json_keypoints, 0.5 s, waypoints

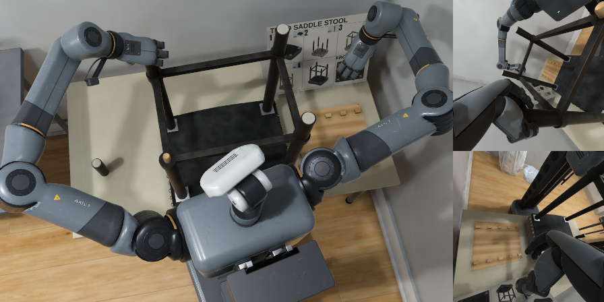R 416 -549 372, 27 -25 -93, -52 78 -36, 53, tips 17 12 123, 27 81 124, 6 81 124, -16 82 121. L 541 77 583, 42 -18 -89, 41 91 0, 32, tips 15 -21 123, 25 -66 124, 6 -72 125, -14 -64 121. Base. Camera -111 105 1550, 32 -12 -94, -36 -93 0
{"right": {"points": [383.3, -519.3, 483.4, 434.8, -577.0, 384.8, 397.3, -520.6, 358.9], "thumb": [16.7, 12.2, 123.2], "index": [26.7, 80.9, 124.2], "middle": [5.6, 81.4, 124.1], "ring": [-15.7, 81.6, 120.8]}, "left": {"points": [491.0, 98.4, 689.5, 551.5, 100.1, 582.7, 530.4, 52.9, 582.5], "thumb": [15.0, -21.0, 123.3], "index": [25.3, -66.4, 124.1], "middle": [5.6, -72.0, 124.7], "ring": [-14.1, -63.6, 121.3]}, "base": [0.0, 0.0, 0.000]}

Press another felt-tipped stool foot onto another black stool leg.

{"right": {"points": [383.2, -519.5, 483.5, 434.7, -577.2, 384.9, 397.2, -520.8, 358.9], "thumb": [16.8, 11.8, 122.9], "index": [26.4, 81.2, 124.3], "middle": [5.6, 80.8, 124.1], "ring": [-15.7, 81.6, 120.7]}, "left": {"points": [489.8, 156.9, 759.4, 547.6, 144.2, 648.5, 518.3, 77.9, 665.9], "thumb": [16.1, -10.7, 123.3], "index": [26.6, -81.2, 125.2], "middle": [5.6, -82.6, 124.8], "ring": [-15.2, -78.6, 121.3]}, "base": [-0.1, 0.0, 0.000]}
